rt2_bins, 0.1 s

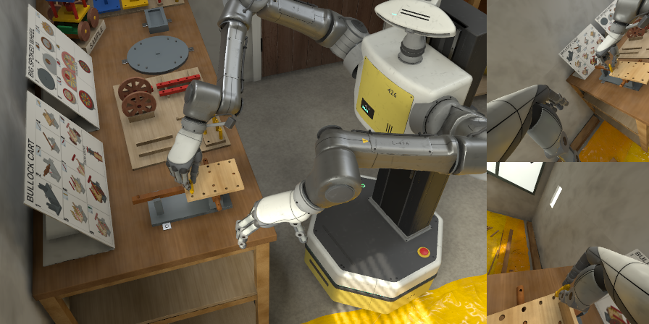R 751 -5 155, 4 3 -100, 85 53 5, 1, tips 16 37 134, 18 60 136, 7 49 68, -11 47 60. L 688 321 293, 0 0 -100, -86 52 0, 104, tips 9 10 133, 25 -112 135, 7 -113 135, -11 -113 131. Base. Camera 996 826 1174, -29 -60 -74, -88 47 -3

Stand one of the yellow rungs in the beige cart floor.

0 128 128 127 128 128 128 254 128 128 128 128 128 128 128 128 128 128 128 128 128 128 128 128 128 128 0 128 128 128 128 128 128 128 128 128 128 128 128 128 128 128
